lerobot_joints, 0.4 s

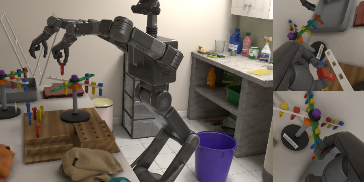R joints 131 68 -121 89 92 -62 20, 527 -436 1124, 0 0 -100, 100 0 0, 44, tips 15 18 124, 24 76 126, 6 76 125, -10 40 66, -22 39 60. L joints 121 -2 -109 74 116 -45 13, 474 -184 1129, 1 0 -100, -52 85 -1, 8, tips 16 -30 124, 17 -60 125, 6 -45 63, -10 -43 56, -22 -42 51. Torso joints 318. Base. Camera 1043 1523 1542, -51 -81 -30, -85 52 4
{"right_j1.pos": 131.1, "right_j2.pos": 67.8, "right_j3.pos": -120.7, "right_j4.pos": 88.6, "right_j5.pos": 92.0, "right_j6.pos": -61.8, "right_j7.pos": 19.8, "right_grip.pos": 45, "right_thumb_x.pos": 15.1, "right_thumb_y.pos": 17.7, "right_thumb_z.pos": 124.1, "right_index_x.pos": 23.7, "right_index_y.pos": 76.5, "right_index_z.pos": 125.7, "right_middle_x.pos": 6.2, "right_middle_y.pos": 76.4, "right_middle_z.pos": 125.2, "right_ring_x.pos": -9.7, "right_ring_y.pos": 40.0, "right_ring_z.pos": 65.8, "right_little_x.pos": -21.7, "right_little_y.pos": 39.4, "right_little_z.pos": 59.6, "left_j1.pos": 121.3, "left_j2.pos": -2.2, "left_j3.pos": -108.5, "left_j4.pos": 73.6, "left_j5.pos": 116.0, "left_j6.pos": -45.0, "left_j7.pos": 13.4, "left_grip.pos": 8, "left_thumb_x.pos": 16.2, "left_thumb_y.pos": -29.7, "left_thumb_z.pos": 124.2, "left_index_x.pos": 16.7, "left_index_y.pos": -60.3, "left_index_z.pos": 125.5, "left_middle_x.pos": 6.3, "left_middle_y.pos": -44.6, "left_middle_z.pos": 62.5, "left_ring_x.pos": -10.5, "left_ring_y.pos": -43.1, "left_ring_z.pos": 55.6, "left_little_x.pos": -21.9, "left_little_y.pos": -41.6, "left_little_z.pos": 51.0, "t1.pos": 317.6, "forward.pos": 0.0, "left.pos": 0.0, "turn_left.pos": 0.0}

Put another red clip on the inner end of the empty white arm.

{"right_j1.pos": 131.1, "right_j2.pos": 67.9, "right_j3.pos": -120.7, "right_j4.pos": 88.7, "right_j5.pos": 91.9, "right_j6.pos": -61.8, "right_j7.pos": 19.9, "right_grip.pos": 46, "right_thumb_x.pos": 14.7, "right_thumb_y.pos": 17.0, "right_thumb_z.pos": 124.9, "right_index_x.pos": 23.6, "right_index_y.pos": 77.1, "right_index_z.pos": 125.7, "right_middle_x.pos": 6.0, "right_middle_y.pos": 76.7, "right_middle_z.pos": 125.2, "right_ring_x.pos": -9.7, "right_ring_y.pos": 40.0, "right_ring_z.pos": 65.8, "right_little_x.pos": -21.4, "right_little_y.pos": 39.3, "right_little_z.pos": 59.1, "left_j1.pos": 118.8, "left_j2.pos": -2.7, "left_j3.pos": -106.8, "left_j4.pos": 75.1, "left_j5.pos": 110.0, "left_j6.pos": -45.3, "left_j7.pos": 19.6, "left_grip.pos": 0, "left_thumb_x.pos": 18.3, "left_thumb_y.pos": -46.9, "left_thumb_z.pos": 119.1, "left_index_x.pos": 18.7, "left_index_y.pos": -44.3, "left_index_z.pos": 119.6, "left_middle_x.pos": 6.3, "left_middle_y.pos": -44.7, "left_middle_z.pos": 62.5, "left_ring_x.pos": -10.7, "left_ring_y.pos": -43.4, "left_ring_z.pos": 55.3, "left_little_x.pos": -21.5, "left_little_y.pos": -41.5, "left_little_z.pos": 51.0, "t1.pos": 317.9, "forward.pos": -0.2, "left.pos": -0.1, "turn_left.pos": 0.0}
